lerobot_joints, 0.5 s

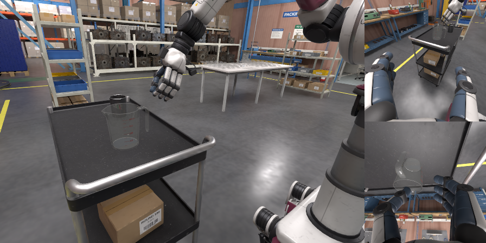R joints 132 9 -28 99 -100 21 -1, 586 -473 1064, 48 -9 -87, 8 100 -5, 50, tips 0 -41 145, 23 26 147, 0 26 147, -23 26 147. L joints 128 12 2 136 -60 67 72, 445 73 1095, 51 -80 -32, -85 -51 -10, 126, tips 0 76 145, 23 -74 147, 0 -74 147, -23 -74 147. Torso joints 314. Camera 899 92 1230, -55 -74 -39, -81 58 4
{"right_j1.pos": 132.2, "right_j2.pos": 8.9, "right_j3.pos": -28.2, "right_j4.pos": 99.2, "right_j5.pos": -100.5, "right_j6.pos": 21.1, "right_j7.pos": -1.1, "right_grip.pos": 40, "right_thumb_x.pos": 0.0, "right_thumb_y.pos": -41.2, "right_thumb_z.pos": 145.3, "right_index_x.pos": 23.0, "right_index_y.pos": 26.3, "right_index_z.pos": 146.6, "right_middle_x.pos": 0.0, "right_middle_y.pos": 26.3, "right_middle_z.pos": 146.6, "right_ring_x.pos": -23.0, "right_ring_y.pos": 26.3, "right_ring_z.pos": 146.6, "left_j1.pos": 128.5, "left_j2.pos": 12.4, "left_j3.pos": 2.5, "left_j4.pos": 136.1, "left_j5.pos": -60.2, "left_j6.pos": 66.7, "left_j7.pos": 71.6, "left_grip.pos": 100, "left_thumb_x.pos": 0.0, "left_thumb_y.pos": 75.8, "left_thumb_z.pos": 144.9, "left_index_x.pos": 23.0, "left_index_y.pos": -74.1, "left_index_z.pos": 146.5, "left_middle_x.pos": 0.0, "left_middle_y.pos": -74.1, "left_middle_z.pos": 146.5, "left_ring_x.pos": -23.0, "left_ring_y.pos": -74.1, "left_ring_z.pos": 146.5, "t1.pos": 313.7}

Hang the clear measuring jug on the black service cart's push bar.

{"right_j1.pos": 123.8, "right_j2.pos": 11.8, "right_j3.pos": -25.9, "right_j4.pos": 92.7, "right_j5.pos": -54.3, "right_j6.pos": 24.6, "right_j7.pos": -42.0, "right_grip.pos": 22, "right_thumb_x.pos": 0.0, "right_thumb_y.pos": -21.1, "right_thumb_z.pos": 141.3, "right_index_x.pos": 23.0, "right_index_y.pos": 17.3, "right_index_z.pos": 144.6, "right_middle_x.pos": 0.0, "right_middle_y.pos": 17.3, "right_middle_z.pos": 144.6, "right_ring_x.pos": -23.0, "right_ring_y.pos": 17.3, "right_ring_z.pos": 144.6, "left_j1.pos": 128.5, "left_j2.pos": 12.3, "left_j3.pos": 2.6, "left_j4.pos": 136.2, "left_j5.pos": -60.1, "left_j6.pos": 66.7, "left_j7.pos": 71.5, "left_grip.pos": 100, "left_thumb_x.pos": 0.0, "left_thumb_y.pos": 75.8, "left_thumb_z.pos": 144.9, "left_index_x.pos": 23.0, "left_index_y.pos": -74.1, "left_index_z.pos": 146.5, "left_middle_x.pos": 0.0, "left_middle_y.pos": -74.1, "left_middle_z.pos": 146.5, "left_ring_x.pos": -23.0, "left_ring_y.pos": -74.1, "left_ring_z.pos": 146.5, "t1.pos": 313.6}
